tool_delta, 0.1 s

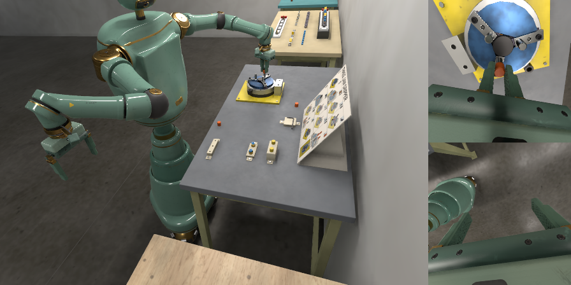R -477 531 602, 0 100 0, -44 0 -90, 110. L 227 670 1454, 1 100 1, -67 0 75, 18. Base. Camera 805, -6 63 77, 100 10 0

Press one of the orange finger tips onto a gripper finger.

R501500500 L499500506500500500482 B500500500
